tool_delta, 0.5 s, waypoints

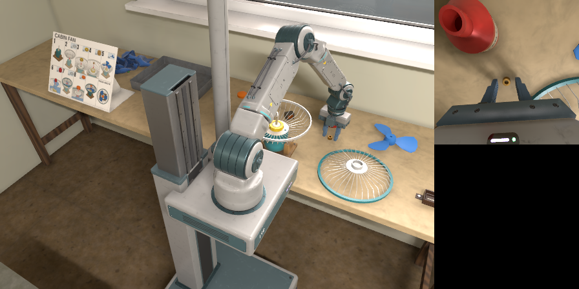R 418 963 1118, -1 100 0, 78 0 -63, 38. Base. Camera 1753, -3 66 75, 100 5 0

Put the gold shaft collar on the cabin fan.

R500500505500500500500 B500500500
